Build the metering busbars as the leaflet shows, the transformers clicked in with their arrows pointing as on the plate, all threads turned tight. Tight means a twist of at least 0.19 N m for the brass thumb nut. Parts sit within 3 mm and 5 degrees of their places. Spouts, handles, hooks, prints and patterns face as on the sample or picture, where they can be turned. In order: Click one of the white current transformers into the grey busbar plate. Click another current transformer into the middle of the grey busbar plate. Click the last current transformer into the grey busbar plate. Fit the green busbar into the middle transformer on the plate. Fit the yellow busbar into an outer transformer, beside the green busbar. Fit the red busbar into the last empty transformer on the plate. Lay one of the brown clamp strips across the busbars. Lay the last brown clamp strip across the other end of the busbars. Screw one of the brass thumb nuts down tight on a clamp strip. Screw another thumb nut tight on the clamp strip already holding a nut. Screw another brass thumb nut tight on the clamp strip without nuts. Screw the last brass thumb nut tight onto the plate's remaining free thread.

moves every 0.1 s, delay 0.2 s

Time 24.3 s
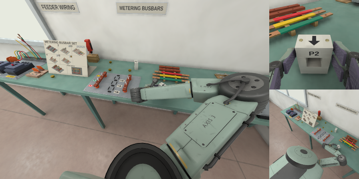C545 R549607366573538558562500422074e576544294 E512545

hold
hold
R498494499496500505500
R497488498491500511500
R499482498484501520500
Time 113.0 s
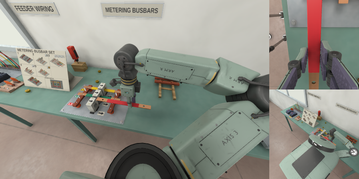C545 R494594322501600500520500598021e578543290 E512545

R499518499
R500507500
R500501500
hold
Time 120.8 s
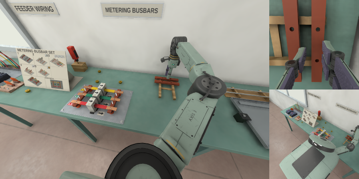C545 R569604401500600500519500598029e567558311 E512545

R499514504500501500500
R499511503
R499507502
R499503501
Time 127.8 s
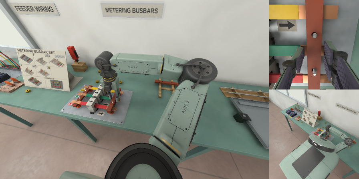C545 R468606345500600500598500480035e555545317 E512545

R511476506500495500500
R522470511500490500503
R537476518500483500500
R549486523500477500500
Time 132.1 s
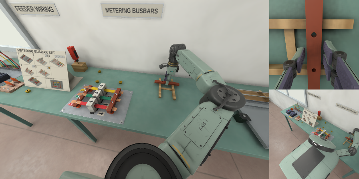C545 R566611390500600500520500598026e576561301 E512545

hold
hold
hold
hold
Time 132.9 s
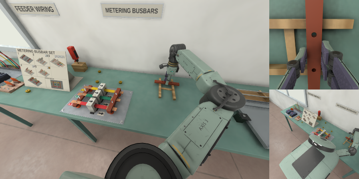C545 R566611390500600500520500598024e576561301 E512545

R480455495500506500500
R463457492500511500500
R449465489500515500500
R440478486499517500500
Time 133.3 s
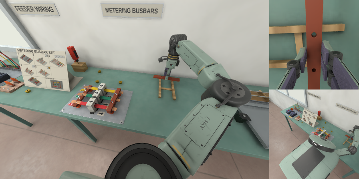C545 R560596389500600501527499596024e575554301 E512545

R435487485499519500500
R434495485499519501500
R433498485500519501500
R434500485500520501500
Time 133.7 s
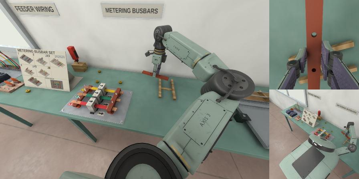C545 R534588383501600500551500586024e571546302 E512545

R433500485500520501500
R433500485500519501500
R433500485500519500500
R433500485499520500500e470499524
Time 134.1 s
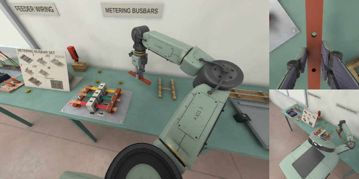C545 R501587376500600500575500566024e561540310 E512545

R434500486500520501500e468504526
R434501486500520501500
R433499484500520500500e460499523
R435499485500519500500e458504523
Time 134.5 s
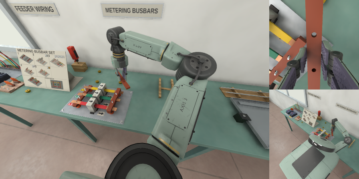C545 R472588370500600500591500540024e546539320 E512545

R434500485500520501500e453501520
R434500485500520501500
R433499485501520501500e447501514
R435501486501519500500e446508513
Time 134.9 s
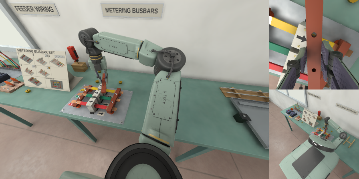C545 R444588363500600499599500512024e526538328 E512545

R437505486500519500500e445507509
R449514489500515501500
R462523491501511501500
R480524496501507501500
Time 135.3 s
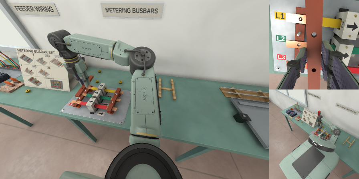C545 R417590357501600499599499486024e503542333 E512545

R493518499
R500509500
hold
hold
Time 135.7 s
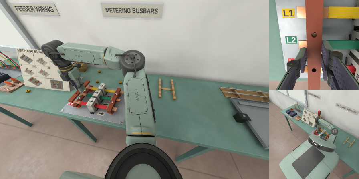C545 R412598356500600500598500480024e499545334 E512545

hold
R500500501
R500502501
R500505500
R500505500
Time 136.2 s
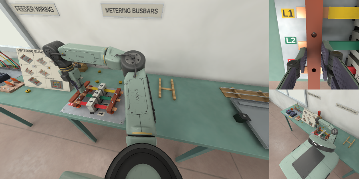C545 R412599356500600500598500480024e499545334 E512545

R500505500
R500505500
R500505500
R500505501
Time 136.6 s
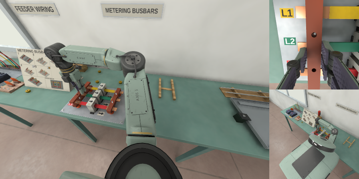C545 R412601356500600500598500480024e500546334 E512545

R500505500
R500506500
R500505500
R500505500
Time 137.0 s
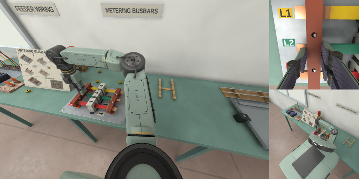C545 R412604356500600500598500480024e500547335 E512545

R500505500
R500505500
R500504500
hold
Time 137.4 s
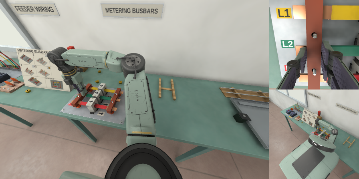C545 R412606356500600500598500480024e500548335 E512545

hold
R500500500
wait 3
R500500500500500500511
hold
hold
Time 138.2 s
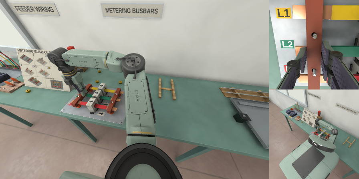C545 R412606356500600500598500480024e500548335 E512545

hold
hold
hold
hold
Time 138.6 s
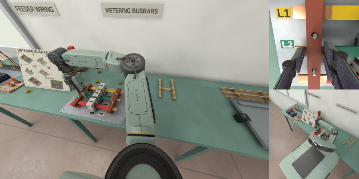C545 R412606356500600500598500480035e500548335 E512545

hold
hold
hold
R500497500
R500496500
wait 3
R500495500500499500500
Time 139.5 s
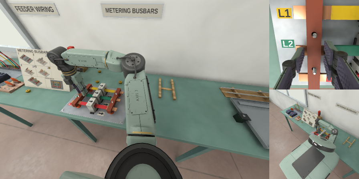C545 R412605356500600500598500480035e500547335 E512545

R498488499500497500500
R490476498500490500500
R480468497500481499511
R462472494500469499500
R450485492500461500500
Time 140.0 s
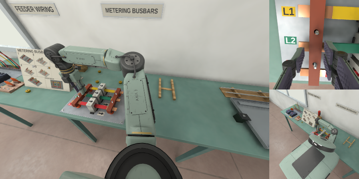C545 R409598356500600500600500490035e494544333 E512545

R455504493500465500500
R466516494500473500500
R481520497500485500500
R492516499
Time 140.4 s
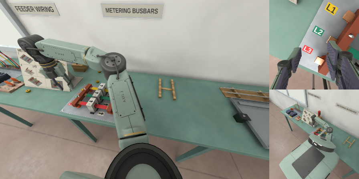C545 R391594353501600499592500539046e475548330 E512545

R498509500501499501500
hold
hold
R500500500500500500500
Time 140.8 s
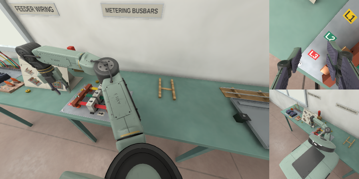C545 R387599352501600500588500547046e474550330 E512545

hold
B500502500
B500506500
B500511500
B500516500
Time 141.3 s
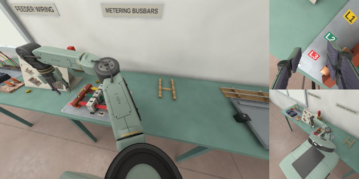C545 R387599352500600500588500548046e474550330 E512545

B500521500
B500524500
B500528500
B500530500
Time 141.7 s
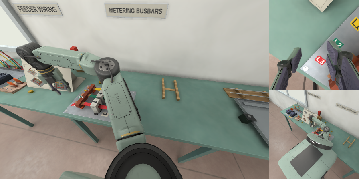C545 R387599352500600500588500547046e474550330 E512545

B500534499
B500537499
B500539500
B500541500
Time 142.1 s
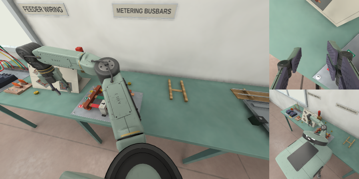C545 R387599352500600500588500547046e476550330 E512545

B500542500
B501544500
B501544500
B500543499
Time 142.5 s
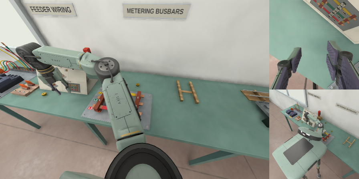C545 R387599352500600500588500547046e476550330 E512545

B500542499
B500541500
B500541500
B500539500
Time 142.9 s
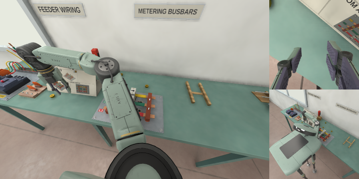C545 R387599352500600500588500547046e474550330 E512545

B500536500
R501500500 B500533500
B500531499
B500526500
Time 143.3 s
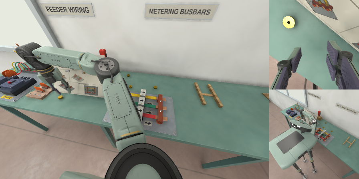C545 R387599352500600500588500547046e474550330 E512545

B500523500
B500519500
B500514500
B500510500
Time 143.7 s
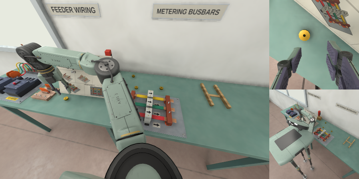C545 R388599352500600500588500547046e474550330 E512545

B500506500
hold
hold
hold
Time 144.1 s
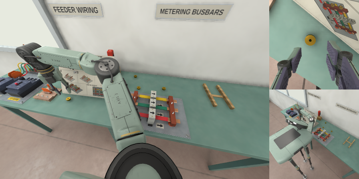C545 R388599352500600500588500547046e474550330 E512545

R500497500500494500500
R500495500500486500500
R500492500500475500500
R500491500500464500500
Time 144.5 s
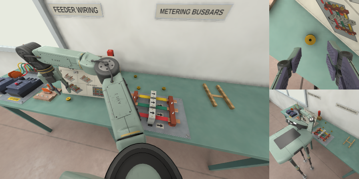C545 R388598352500600500583500556046e474550330 E512545

R499489500500455500500
R500489500500450500500
R500488500500449500500
R500488500500448500500
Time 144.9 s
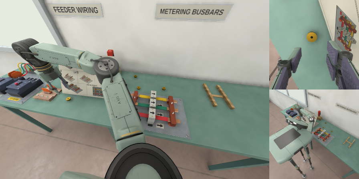C545 R387594352500600500534500594046e473549330 E512545

R500489500500448500500
R499489500500449500500
R499489500500448500500
R499489500500450500500
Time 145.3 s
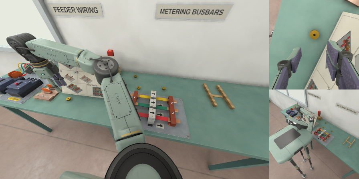C545 R387588352500600500458500591046e472549329 E512545

R499490500500452500500
R499491500500454500500
R497497500500462500500
R496505499500470500500
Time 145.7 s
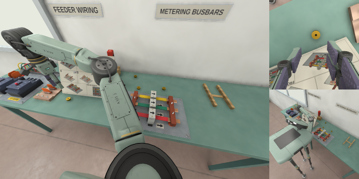C545 R387585352499600500413499548046e471548328 E512545

R496522499500479499500
R497537500500485499500
R498546500500491500500
R499546500500496501500
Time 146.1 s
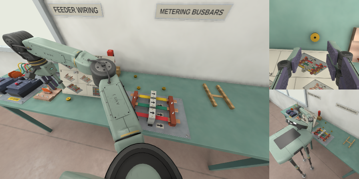C545 R385592352500600500400500507046e470552329 E512545

R500534500
R500520500500500500500
R500509500
R500503500
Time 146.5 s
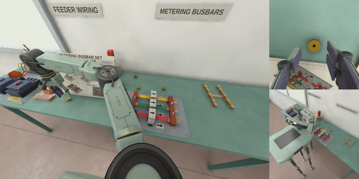C545 R385607352500600500400500503046e472559332 E512545

hold
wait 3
R500502500
hold
hold
